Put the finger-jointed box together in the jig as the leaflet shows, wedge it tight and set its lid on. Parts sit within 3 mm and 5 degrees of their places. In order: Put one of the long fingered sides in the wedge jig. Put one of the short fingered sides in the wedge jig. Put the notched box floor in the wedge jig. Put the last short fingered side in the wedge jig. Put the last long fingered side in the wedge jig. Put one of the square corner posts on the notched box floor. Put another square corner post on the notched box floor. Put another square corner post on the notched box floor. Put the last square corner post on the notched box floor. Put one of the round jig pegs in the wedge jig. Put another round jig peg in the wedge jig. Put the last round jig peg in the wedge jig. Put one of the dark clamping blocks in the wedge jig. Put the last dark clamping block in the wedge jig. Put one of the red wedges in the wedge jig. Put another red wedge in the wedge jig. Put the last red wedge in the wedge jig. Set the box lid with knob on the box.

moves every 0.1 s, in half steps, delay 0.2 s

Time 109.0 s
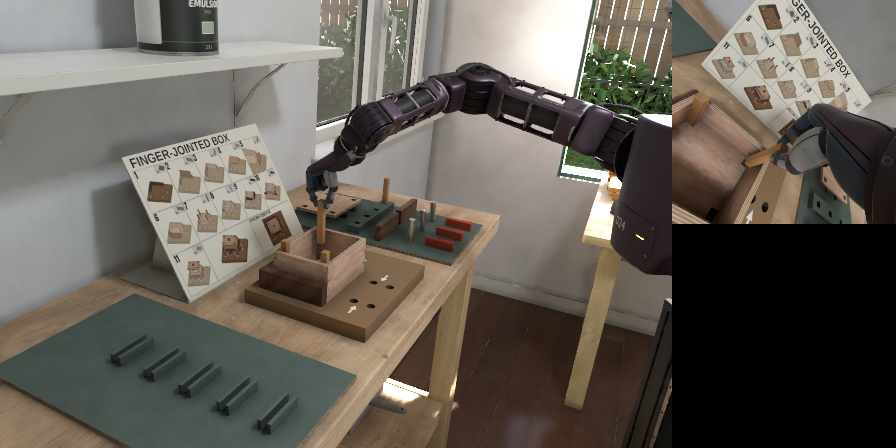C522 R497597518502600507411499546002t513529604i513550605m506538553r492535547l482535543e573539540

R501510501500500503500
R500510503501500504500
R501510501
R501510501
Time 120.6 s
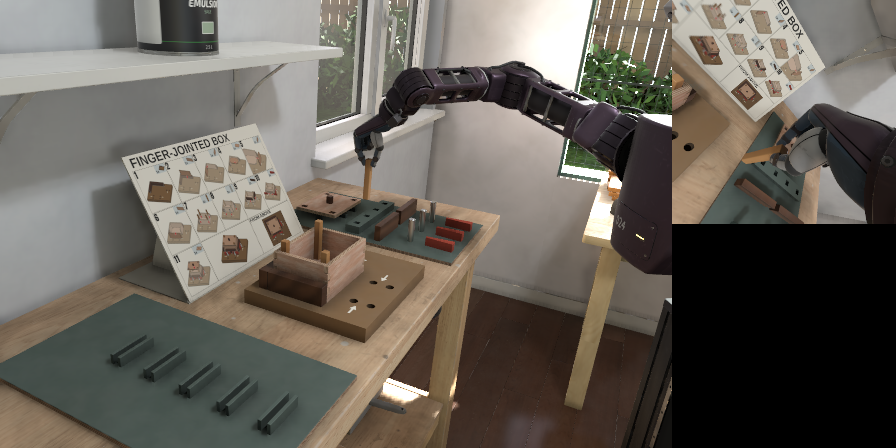C522 R520583547508598516412500548003t513527604i513548605m506538553r491535547l482534543e596535560

R471496381500498500500e435450424
R471498381e437462421
R473500389e443466419
R477506402e453472423
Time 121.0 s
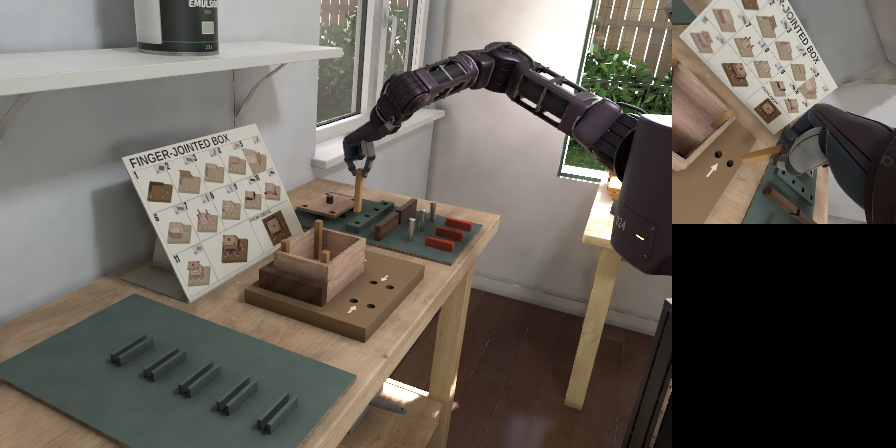C522 R515583525508598516412500547003t513527604i513548605m506538553r491535547l482534543e583525546

R488526433e465492447
R500548466e478512477
R509556494e489522500
R510550504
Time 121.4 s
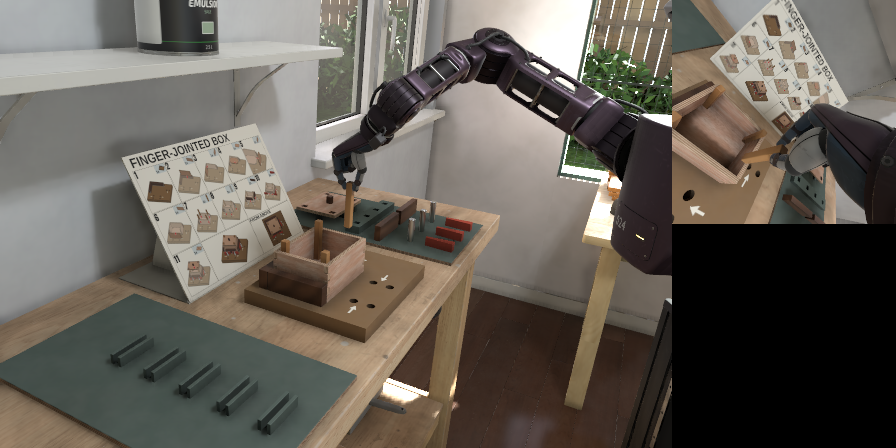C522 R510586508508598516412500547003t513527604i513548605m506538553r491535547l482534543e576523535

R508528503
R504510499
hold
hold
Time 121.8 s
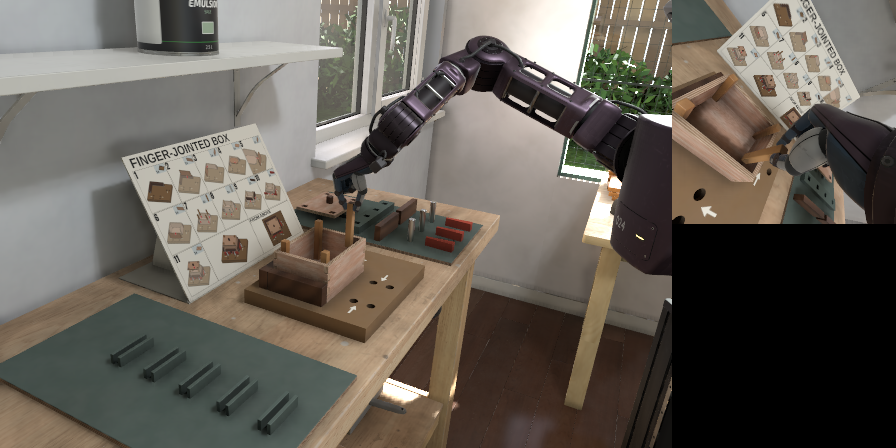C522 R512594509508598516412500547003t513527604i513548605m506538553r491535547l482534543e575526535

hold
hold
Rt503515495r500501499l500501500
R503498500
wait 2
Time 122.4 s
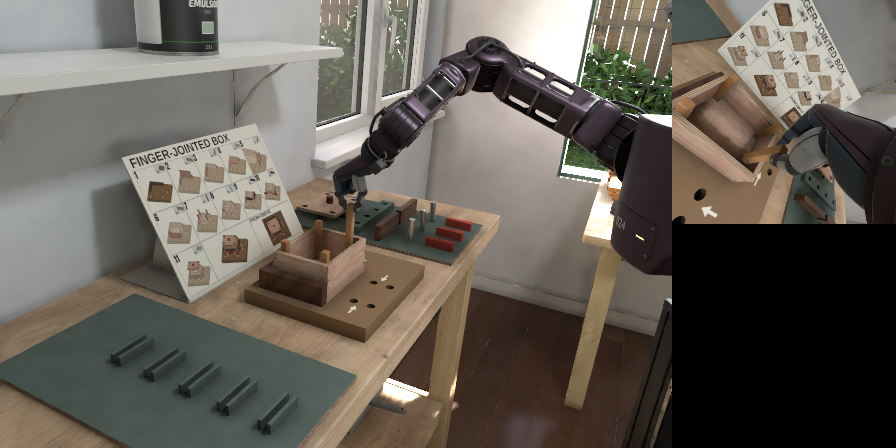C522 R512595509508598516412500547003t513527604i513548605m506538553r491536547l482535543e575526536

hold
hold
R503502497
R504506499
R506510500
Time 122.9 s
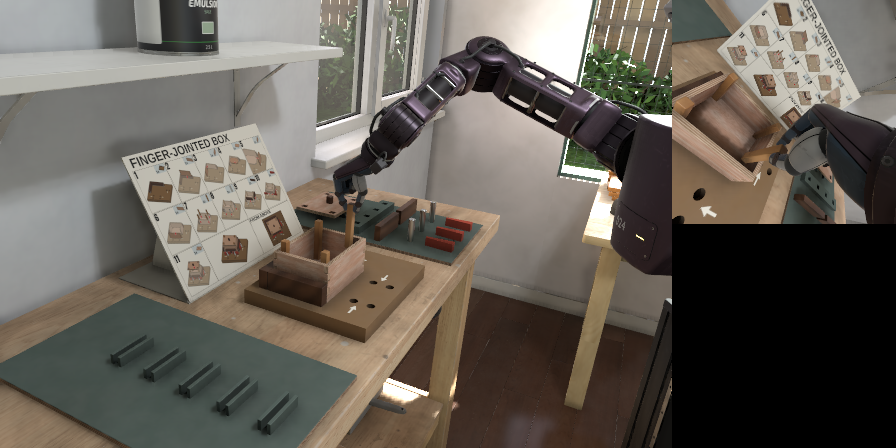C522 R512595509508598516412500547003t514527604i513548605m506538553r491536547l481535543e575526536

R506510500
R506510500499500499500
R506510500
R506510500
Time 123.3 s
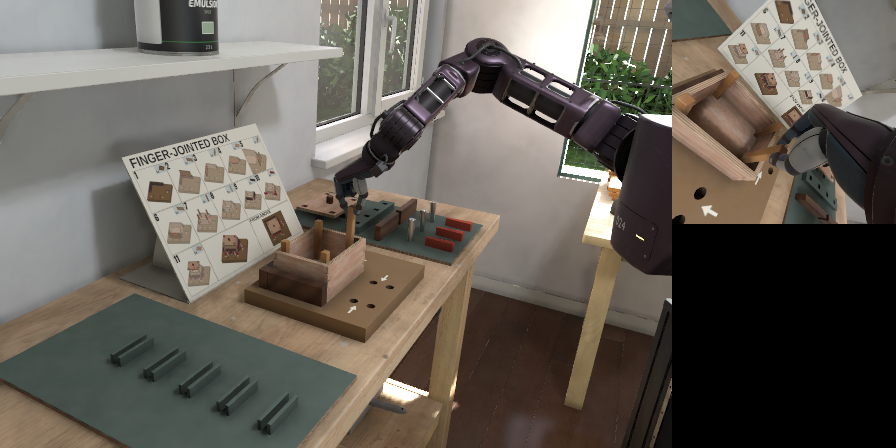C522 R512596509508598515412500547003t514527604i513548605m506538553r491536547l481535543e575527536

R504510499501498499500
R504510499
R504510499
R507510499
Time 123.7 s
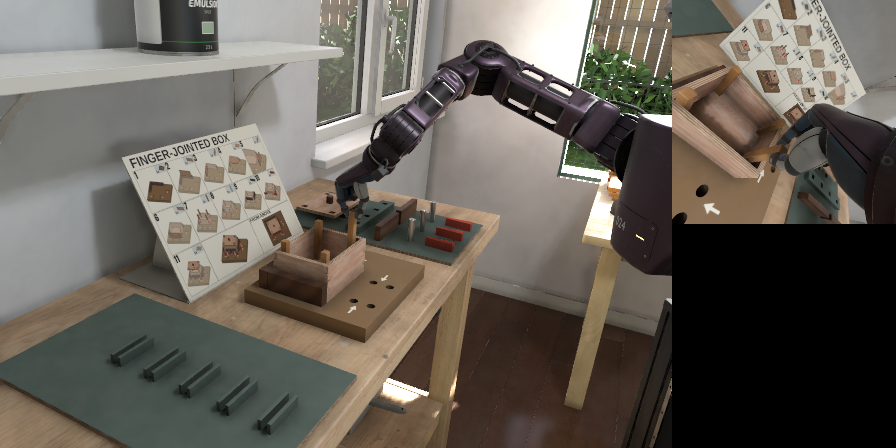C522 R513599510509598515411501546003t514527604i513548605m506538553r491536547l481535543e574528537

R506510500
R506510500500500497500
R506510500
R504510499
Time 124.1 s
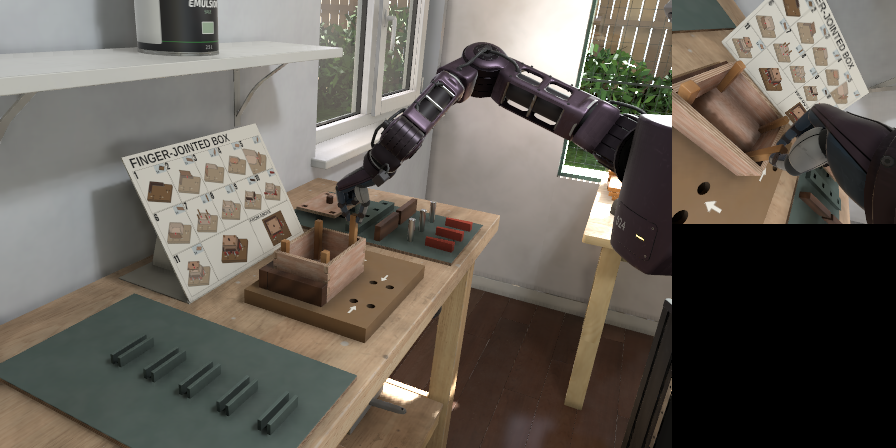C522 R514601510510598515411501546003t514527604i513548605m506538553r491536547l481535543e574529537

R504510499
R506510500500498500500
R506510500
R504510499
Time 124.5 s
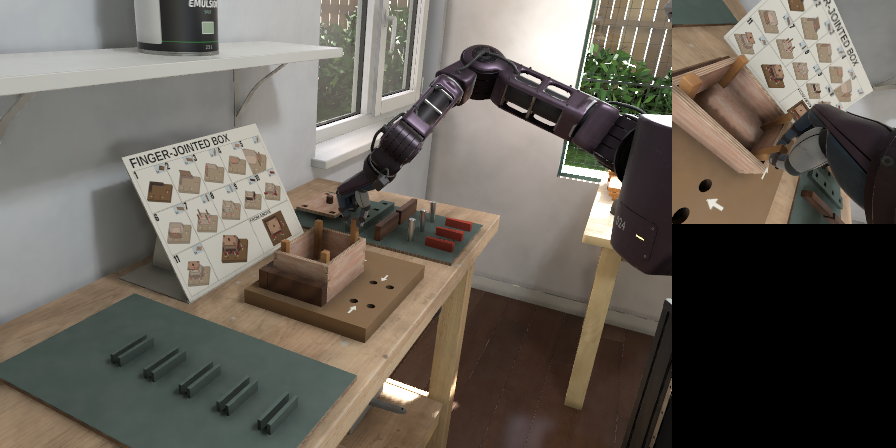C522 R514603510511598515411503546003t514527604i513548605m506538553r491536547l481535543e574530537

R503512497
R503512497
R503512497
R503510497
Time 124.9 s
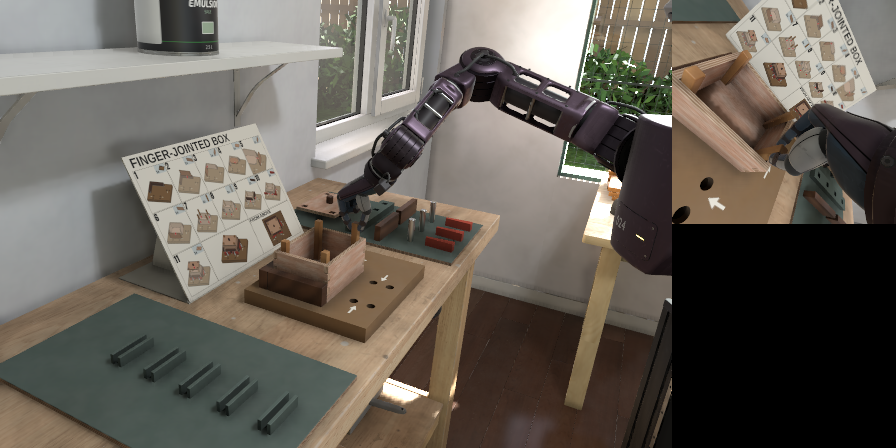C522 R515606510511598515411503545003t514527604i513548605m506538553r491536547l481535543e573532537

R503508497
R503506500
R503506500500500503500e500498500
R504506499
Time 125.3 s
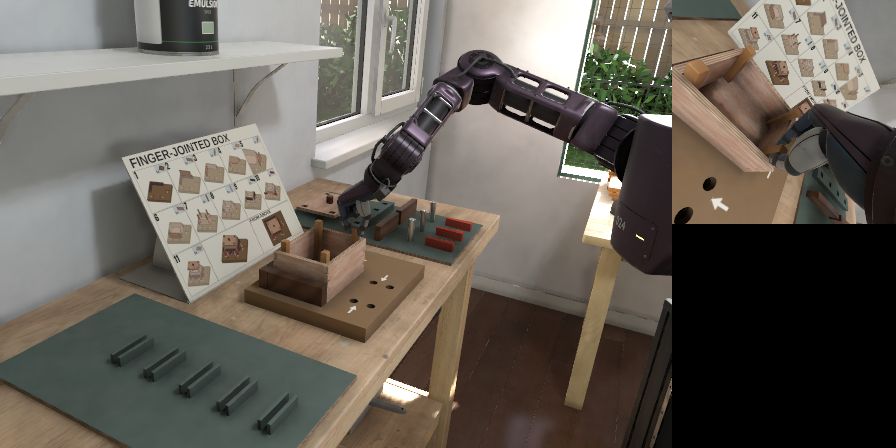C522 R515608510511598515411503545003t514527604i513548605m506538553r491536547l481535543e573533537

R503502497t501515495
hold
hold
Rt501511497i502489497
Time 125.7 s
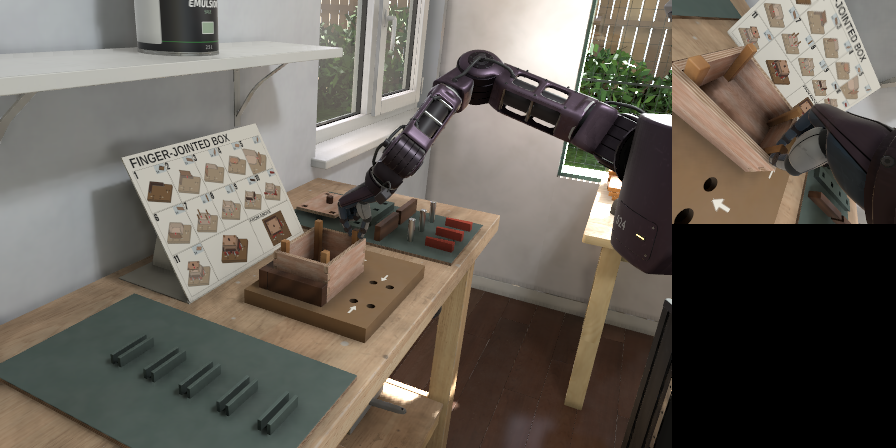C522 R515609510510598515411502545003t514527604i513548605m506538553r491536547l481535543e573533537

Rt500503499i500497499
Rt500499500i500501500
Rt500497500i499503499
Rt500495500i499506500m500500501
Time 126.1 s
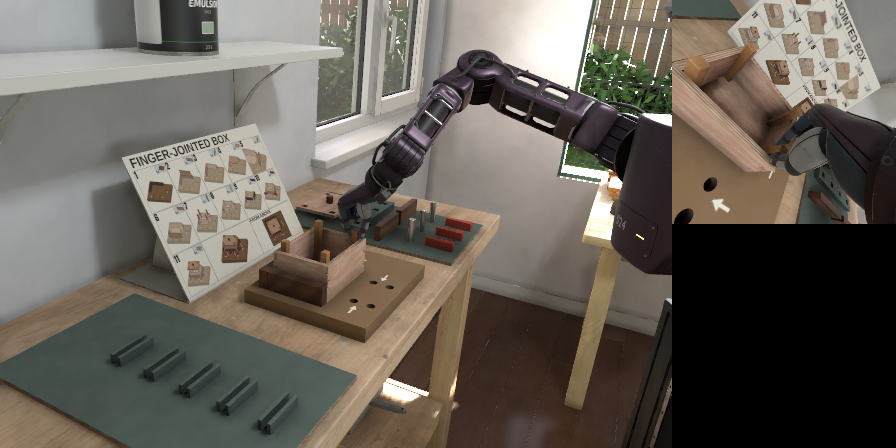C522 R515609511510598515411502545004t513526604i513549606m506538553r491536547l481535543e573533537

Rt500492500i500509499m500500502r500500501l500500502
Rt500496500i500507500m500499506r500498505l501498504
Rt500499500i500503500m500499504r500499504l501498505
R503494497m499500505r500498504l500499503
